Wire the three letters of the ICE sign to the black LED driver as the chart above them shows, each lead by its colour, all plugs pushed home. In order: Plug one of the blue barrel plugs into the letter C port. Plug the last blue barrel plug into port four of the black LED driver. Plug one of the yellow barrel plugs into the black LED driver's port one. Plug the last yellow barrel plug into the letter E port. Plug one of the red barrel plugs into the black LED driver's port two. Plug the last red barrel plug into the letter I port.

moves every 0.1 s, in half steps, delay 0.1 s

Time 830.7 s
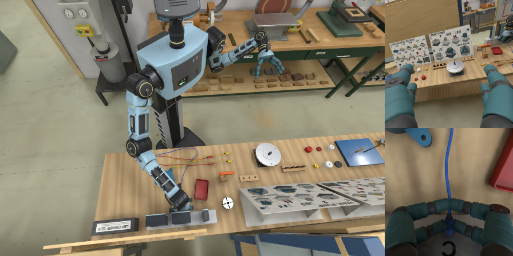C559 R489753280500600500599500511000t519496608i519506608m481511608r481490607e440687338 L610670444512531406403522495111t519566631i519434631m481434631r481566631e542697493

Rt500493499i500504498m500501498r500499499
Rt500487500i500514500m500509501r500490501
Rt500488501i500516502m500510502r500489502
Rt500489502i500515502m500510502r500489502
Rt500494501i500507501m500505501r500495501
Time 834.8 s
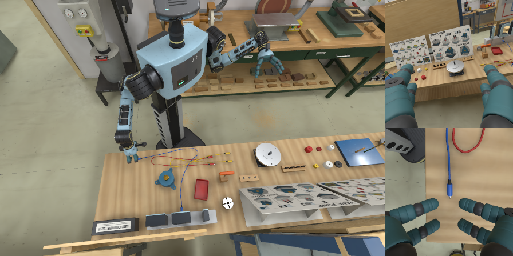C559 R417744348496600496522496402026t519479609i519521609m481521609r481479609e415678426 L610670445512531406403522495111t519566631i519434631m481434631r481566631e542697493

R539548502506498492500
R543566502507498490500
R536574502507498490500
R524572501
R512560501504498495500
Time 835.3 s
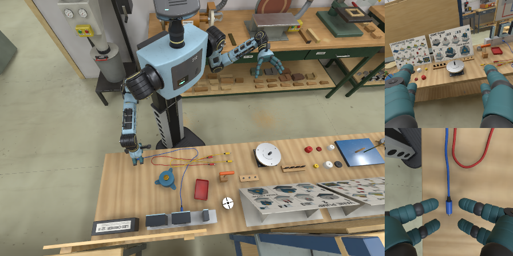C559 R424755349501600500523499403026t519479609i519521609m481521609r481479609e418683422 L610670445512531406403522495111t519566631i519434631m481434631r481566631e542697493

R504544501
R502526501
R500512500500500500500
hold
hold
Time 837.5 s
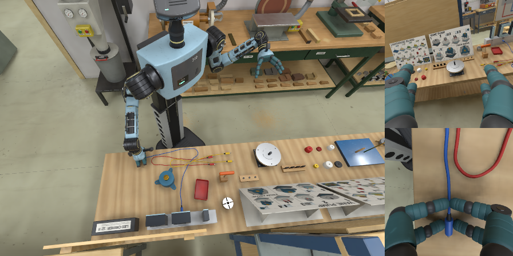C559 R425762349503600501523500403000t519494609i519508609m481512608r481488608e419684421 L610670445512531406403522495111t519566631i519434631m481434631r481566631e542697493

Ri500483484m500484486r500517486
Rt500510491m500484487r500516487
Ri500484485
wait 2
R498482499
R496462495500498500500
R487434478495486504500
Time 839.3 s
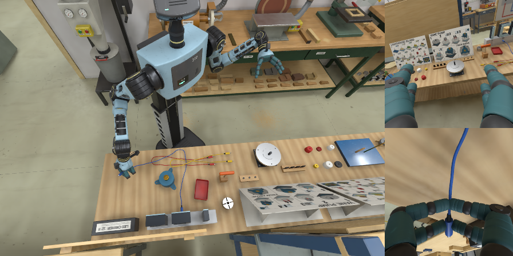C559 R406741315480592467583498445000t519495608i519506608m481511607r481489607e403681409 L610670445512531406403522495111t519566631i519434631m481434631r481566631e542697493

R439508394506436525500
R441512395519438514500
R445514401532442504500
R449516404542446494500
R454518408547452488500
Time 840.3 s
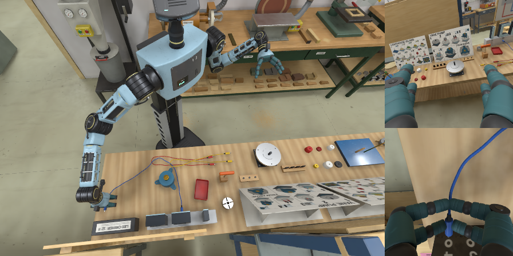C559 R390751281500600499600501507000t519495608i519506608m481511607r481489607e396672354 L610670444512531406403522495111t519566631i519434631m481434631r481566631e542697493

hold
hold
hold
hold
hold
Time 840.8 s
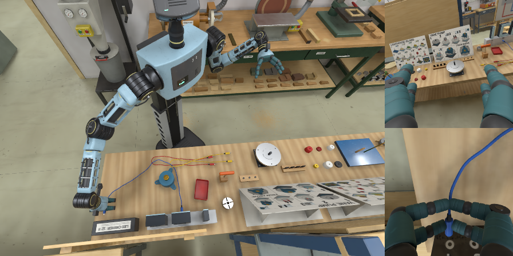C559 R390752280500600500600500508000t519495608i519506608m481511607r481489607e398672351 L610670444512531406403522495111t519566631i519434631m481434631r481566631e542697493

hold
hold
R499498504
R501498506
hold
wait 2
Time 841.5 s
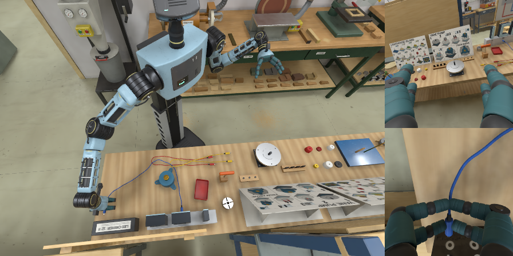C559 R390752280500600500600500508000t519495608i519506608m481511607r481489607e397672352 L610670444512531406403522495111t519566631i519434631m481434631r481566631e542697493

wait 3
R500498500
R502502491500498500500
R503504482500496500500
R504504475
R503500472
R502498477
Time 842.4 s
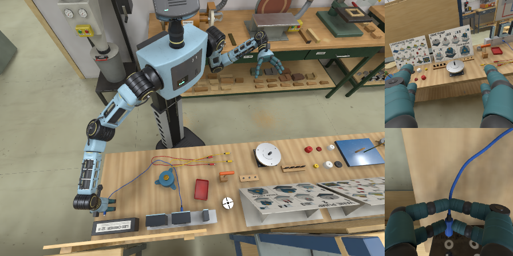C559 R390753276500600500600500510000t519495608i519506608m481511607r481489607e400672348 L610670444512531406403522495111t519566631i519434631m481434631r481566631e542697493

R502498481
R501498486
R501498486
R501498486
R501498486
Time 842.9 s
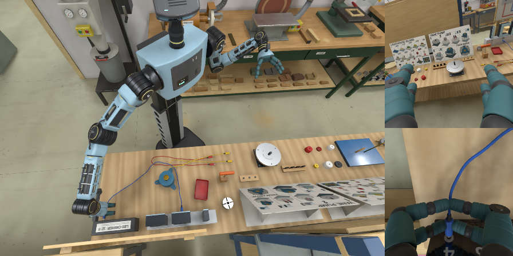C559 R390753273500600500600500510000t519495608i519506608m481511608r481489607e403671343 L610670444512531406403522495111t519566631i519434631m481434631r481566631e542697493

R502498484
R502498481
R502498481
R502498481
hold
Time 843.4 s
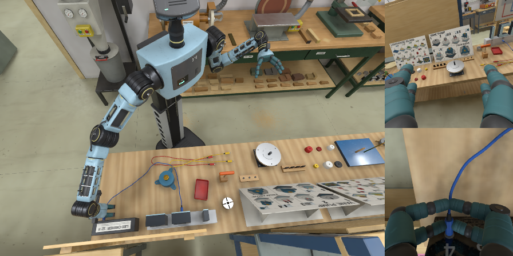C559 R390753271500600500600500510000t519495608i519506608m481511608r481489607e406671340 L610670445512531406403522495111t519566631i519434631m481434631r481566631e542697493

R502498487
R501498488
hold
hold
hold
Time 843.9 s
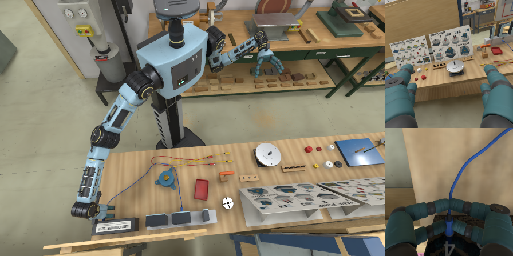C559 R391753271500600500600500510000t519495608i519506608m481511608r481490607e407671339 L610670445512531406403522495111t519566631i519434631m481434631r481566631e542697493

R500500497
R499500504
R500498507
hold
hold
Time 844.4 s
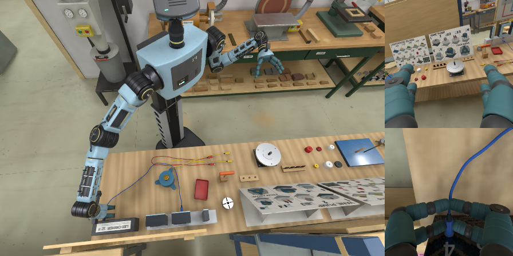C559 R391753271500600500599500510000t519495608i519506608m481511608r481490607e405671342 L610670444512531406403522495111t519566631i519434631m481434631r481566631e542697493

hold
hold
Ri500485486
Rt500504495i500491491m500489492r500510492
Rt500493499i500504498m500501498r500499498
Rt500487501i500514501m500509501r500491501
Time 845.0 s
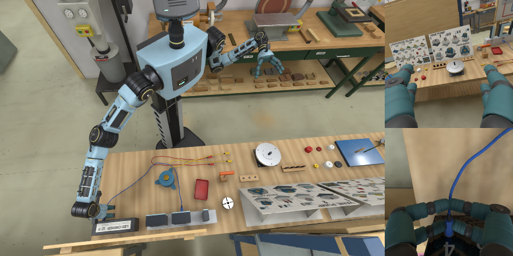C559 R391753271500600500600500510000t519493607i519506607m481512608r481489608e405671342 L610670444512531406403522495111t519566631i519434631m481434631r481566631e542697493

Rt500487502i500516502m500510501r500490502
Rt500489502i500515502m500510502r500490502
Ri500506501m500504501r500495501
hold
R502496501i500499500
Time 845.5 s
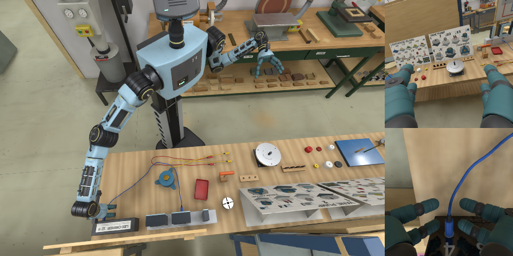C559 R390753271500600500600500510027t519479609i519522609m481521609r481478609e405671342 L610670444512531406403522495111t519566631i519434631m481434631r481566631e542697493

R502480504r500501500
R507462510
R533444530499498504500
R564438551497498510500
R597442571494496518500
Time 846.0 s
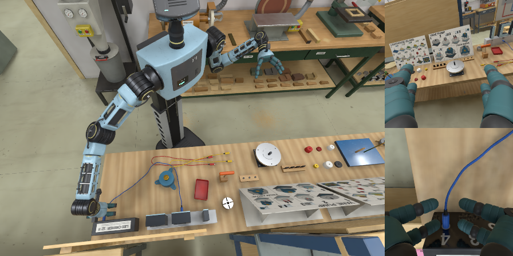C559 R395746274497600499599503511027t519478609i519521609m481521609r481479609e398670348 L610670444512531406403522495111t519566631i519434631m481434631r481566631e542697493

R618452579490494523500
R630464583488492526500
R637472581487490528500
R640478580485488526500
R641482579484486525500
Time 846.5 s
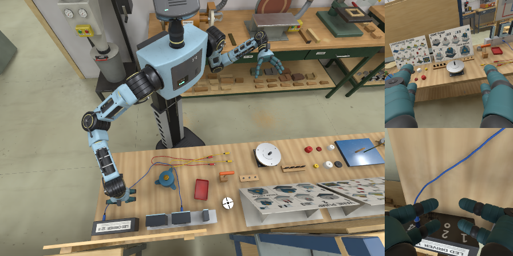C559 R419738290479597490596523515027t519478609i519521609m481521609r481479609e392670359 L610670444512531406403522495111t519566631i519434631m481434631r481566631e542697493

R641484579483484522500e518514479
R641486579481482518500
R639488577484480511500
R639490577488476503500
R638492576492472497500
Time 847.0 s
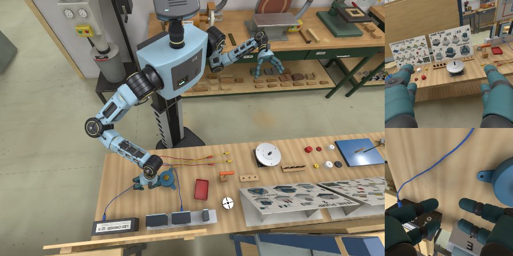C559 R447735305469592475590537523027t519478609i519521609m481521609r481479609e398673353 L610670444512531406403522495111t519566631i519434631m481434631r481566631e542697493

R636494575494468491500
R636496575498464489500
R638498576498462489500e571558496
R639500575498458489500e578560499
R639500575497454490500e584558501
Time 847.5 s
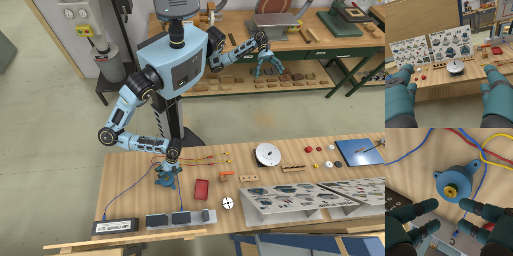C559 R475735319480592467584533543027t519478609i519521609m481521609r481479609e411684350 L610670444512531406403522495111t519566631i519434631m481434631r481566631e542697493

R640502573500448490500e586550499
R640502573501442488500e583542500
R639504572504438485500
R637506571506434482500
R637506571510430480500
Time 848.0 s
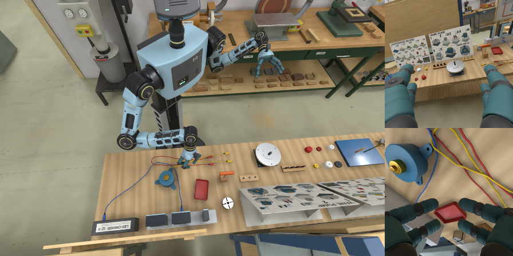C559 R506736335504593464560526575027t519478609i519521609m481521609r481479609e427692350 L610670444512531406403522495111t519566631i519434631m481434631r481566631e542697493

R638508569511428478500
R637510568511426478500
R637512568508426479500
R637514568507428480500t500501500
R635516567504432481500
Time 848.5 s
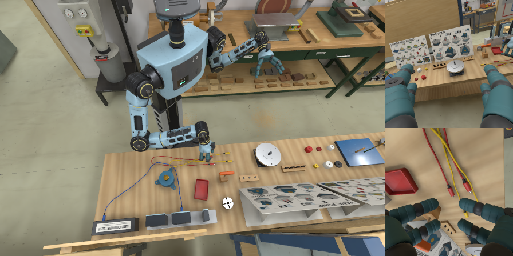C559 R532738347528593477524516596027t519479609i519521609m481521609r481479609e442695349 L610670444512531406403522495111t519566631i519434631m481434631r481566631e542697493

R627518563502440484500
R613522555501450486500
R586526542500464490500
R558526529500476493500
R532518517499486494500
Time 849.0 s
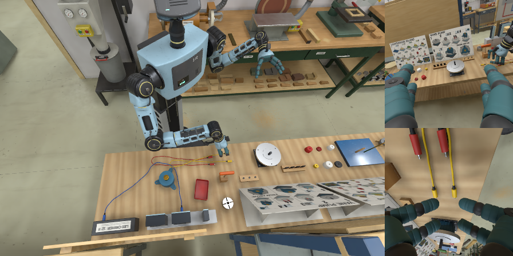C559 R554743358540591489493514599026t519479609i519521609m481521609r481479609e456695350 L611670444512531406403522495111t519566631i519434631m481434631r481566631e542697493

R512510507
hold
hold
hold
hold
hold
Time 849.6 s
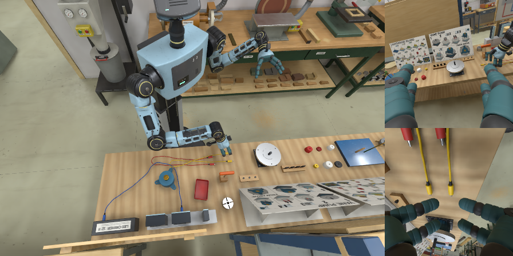C559 R556744359542590490491515598026t519479609i519521609m481521609r481479609e457695351 L611670444512531406403522495111t519566631i519434631m481434631r481566631e542697493

hold
R497498498
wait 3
R496510499502500507500
R494520498504498515500
R492530497505498526500
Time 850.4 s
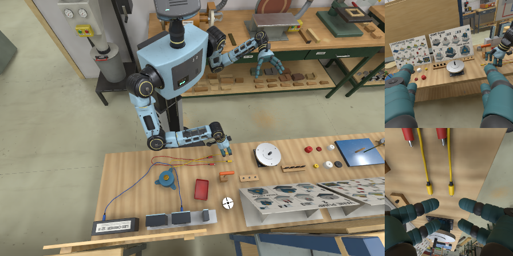C559 R556745358540591491490514599026t519479609i519521609m481521609r481479609e458695351 L610670444512531406403522495111t519566631i519434631m481434631r481566631e542697493

R492534494506498535500
R492534494507498540500
R491532496509498542500
R492532497509498542500
R494534498507498540500
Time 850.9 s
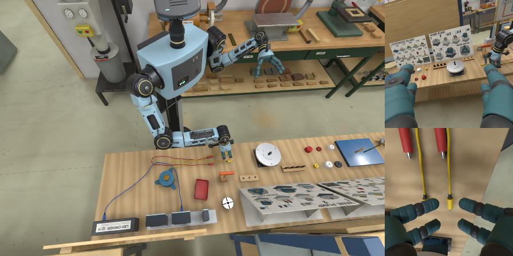C559 R554752357517599496486506599026t519479609i519521609m481521609r481479609e470692352 L611670444512531406403522495111t519566631i519434631m481434631r481566631e542697493

R494540498505498534500
R494544501505498524500
R494542501503500512500
R496534499
R496520499
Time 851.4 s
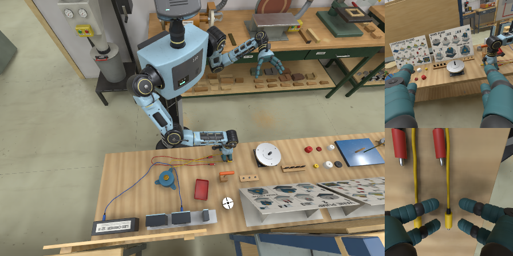C559 R553761357497600500485499599026t519479609i519521609m481521609r481479609e480689356 L611670444512531406403522495111t519566631i519434631m481434631r481566631e542697493

hold
R497504500
Rr500499501
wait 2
Rt500505500i500495500m500496501r500504501
hold
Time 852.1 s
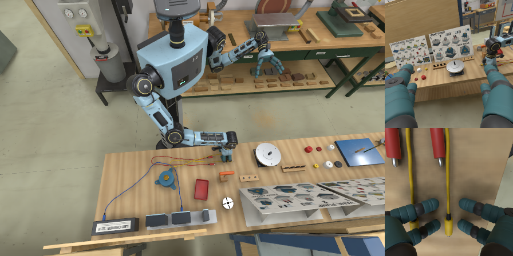C559 R553762357498600500485500599026t519479609i519521609m481521609r481479608e480689356 L610670444512531406403522495111t519566631i519434631m481434631r481566631e542697493

Rt500505500i500495500m500496501r500504501
Rt500505500i500495500m500496501r500504501
Rt500505500i500495500m500496501r500504501
R496502499499500502500t500505500i500495500m500496501r500504501
Rt500505500i500495500m500496501r500504501
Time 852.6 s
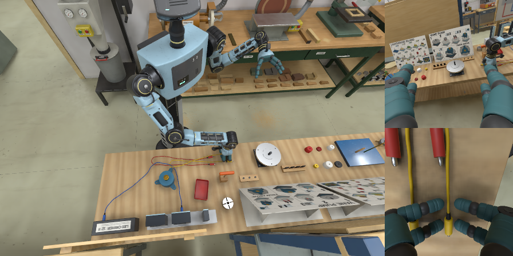C559 R553762357498600500485500599008t519489609i519513609m481514609r481486608e480689356 L610670444512531406403522495111t519566631i519434631m481434631r481566631e542697493

Rt500505500i500495500m500496501r500504501
Rt500505500i500495500m500501500r500499500
Rt500505500i500495500
Rt500505500i500495500
Rt500501499i500499499m500499500r500501500
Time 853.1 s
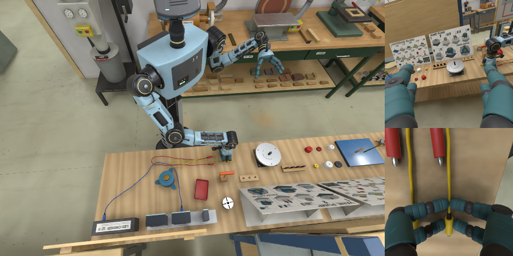C559 R553762357498600500485500599000t519494610i519509610m481514609r481487609e480689356 L611670444512531406403522495111t519566631i519434631m481434631r481566631e542697493

Rt500505496i500492494m500492496r500508496
Rt500509492i500486488m500485490r500515490
Rt500512489i500482483m500482486r500518486
Ri500483484
hold
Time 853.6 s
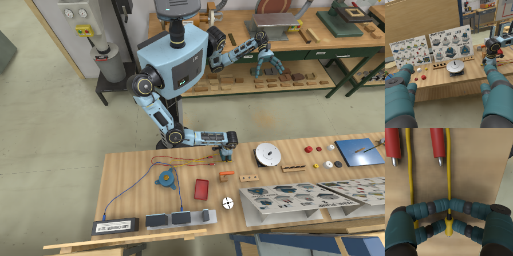C559 R553762357497600500485500599000t519496608i519506608m481511608r481489608e480689356 L611670444512531406403522495111t519566631i519434631m481434631r481566631e542697493

Rt500510491i500484486
hold
hold
R496498499
R494482498
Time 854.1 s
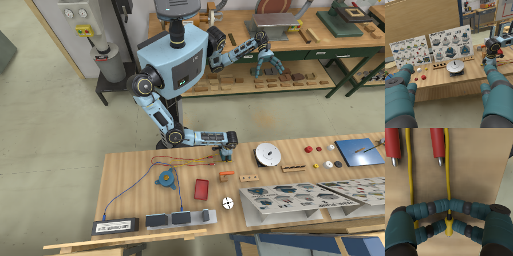C559 R553762357497600500485500599000t519496608i519506608m481511608r481489608e480689356 L611670444512531406403522495111t519566631i519434631m481434631r481566631e542697493

R487464498501502498500
R458446496505508494500
R420440490508514489500e394530465
R384446485514522485500e352534464
R362454481517528480500
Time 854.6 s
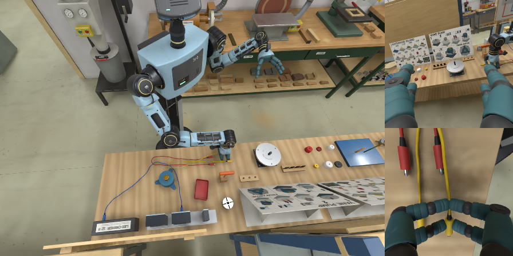C559 R544753356503600503491497600000t519496608i519506608m481511608r481489608e465693351 L611670444512531406403522495111t519566631i519434631m481434631r481566631e542697493

R350464480518534479500
R346468482518538479500
R346472482516540482500
R346472482514542485500
R347472480510544490500e323426502
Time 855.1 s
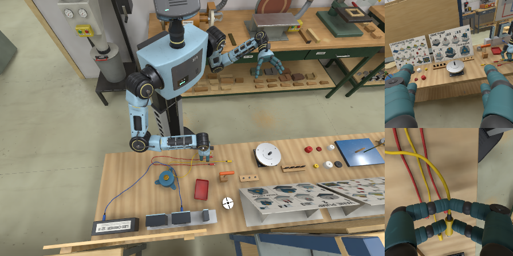C559 R517747353518598511513486598000t519496608i519506608m481511608r481489608e427691348 L610670444512531406403522495111t519566631i519434631m481434631r481566631e542697493

R348472479505546494500e335404503
R348472479502548501500e353386499
R351472478497550508500e376370492
R357472477494548521500e412376484
R364472475492548534500e443392479
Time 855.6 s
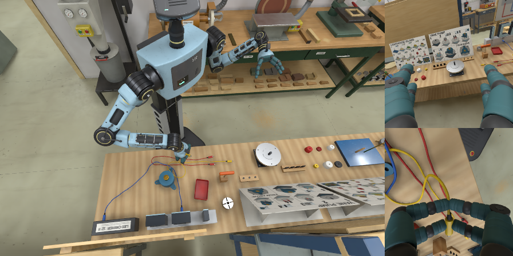C559 R487742348523597506545484588000t519496608i519506608m481511608r481489608e398669348 L610670444512531406403522495111t519566631i519434631m481434631r481566631e542697493

R367476467497548538500e455398486
R371480458497550530500e446428535
R375490441497550510500e427472623
R375498423492552491500e430516700
R378506406486552479500e457544720
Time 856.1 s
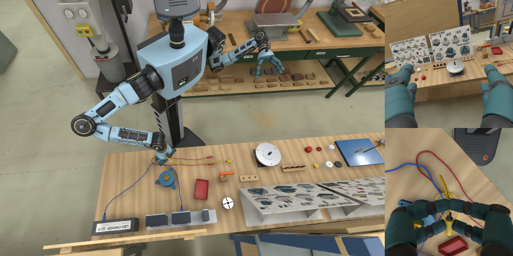C559 R460738338510600499575493566000t519496608i519506608m481511608r481489608e385658361 L611670444512531406403522495111t519566631i519434631m481434631r481566631e542697493

R387514397481550476500e497562693
R400518387485548486500e529582627
R410522380492548497500e553596560
R419524374504546508500e559594492
R425528371512544511500e550570437
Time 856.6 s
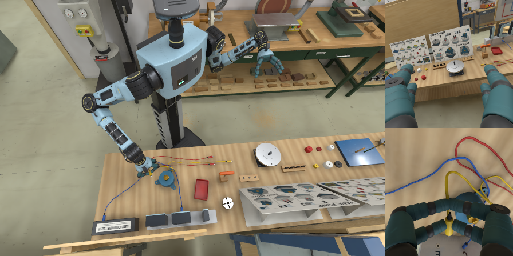C559 R441741318517598488591489541000t519496608i519506608m481511608r481489608e389673384 L610670445512531406403522495111t519566631i519434631m481434631r481566631e542697493

R429530369516540515500e541544396
R431530368517536518500e537522375
R438532376517532518500
R450534387515526516500
R466532412510520513500
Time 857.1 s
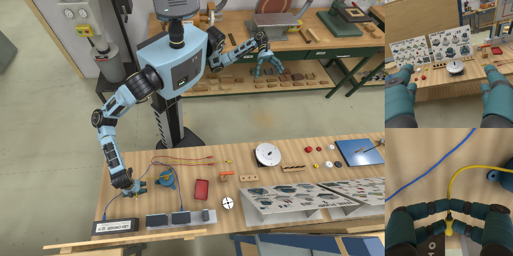C559 R427748292505600497599495516000t519496608i519506608m481511608r481489608e398679362 L610670444512531406403522495111t519566631i519434631m481434631r481566631e542697493

R477528438
R486518465
hold
hold
hold
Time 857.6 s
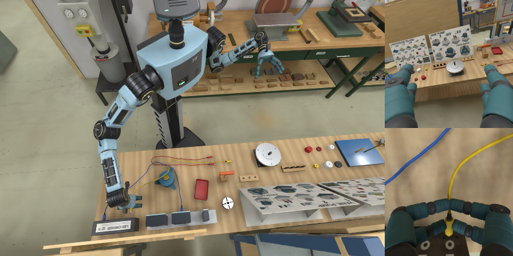C559 R423752282501600501600499509000t519496608i519506608m481511608r481489608e402679353 L610670444512531406403522495111t519566631i519434631m481434631r481566631e542697493

hold
hold
hold
R502498501
R503500502
hold
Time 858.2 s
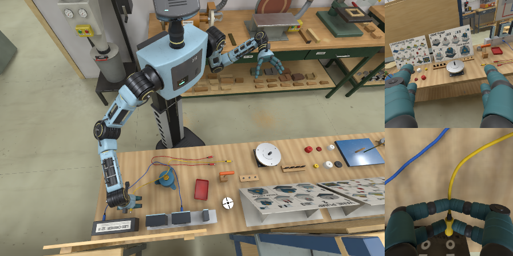C559 R423752282501600500600499509000t519496608i519506608m481511608r481489608e402679353 L610670444512531406403522495111t519566631i519434631m481434631r481566631e542697493

hold
hold
hold
R499500494
R500500487500498500500
R501500478
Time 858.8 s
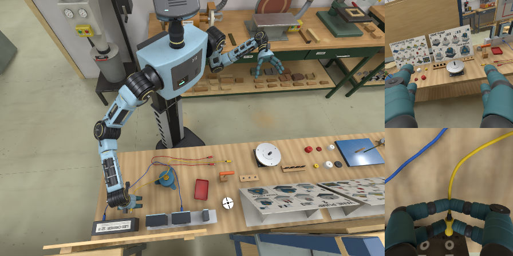C559 R423753281501600500600499509000t519496608i519506608m481511608r481489608e403679353 L610670444512531406403522495111t519566631i519434631m481434631r481566631e542697493

R502500477
R501498478499498502500
R502498481
R501498486
R502500487
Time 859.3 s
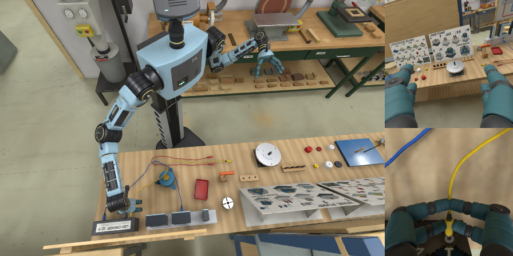C559 R424753277500600500599500510000t519496608i519506608m481511608r481489608e405678349 L610670444512531406403522495111t519566631i519434631m481434631r481566631e542697493

R501498486
R501498486
R500498483
R500498483
R502498481
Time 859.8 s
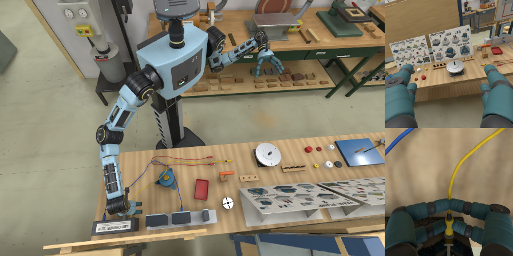C559 R424753275500600500599500510000t519496608i519506608m481511608r481489608e407678346 L610670445512531406403522495111t519566631i519434631m481434631r481566631e542697493

R500498480
hold
R501500486
hold
hold
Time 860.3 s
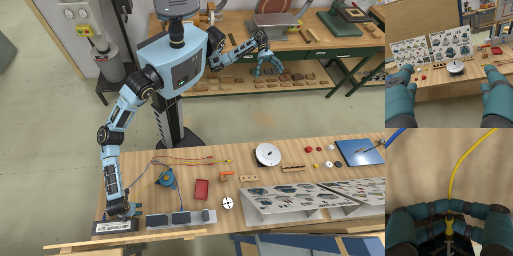C559 R424753273500600500599500510000t519496608i519506608m481511608r481489608e408678345 L610670445512531406403522495111t519566631i519434631m481434631r481566631e542697493

hold
hold
R500498497
R499498504
R499498504
R499498504
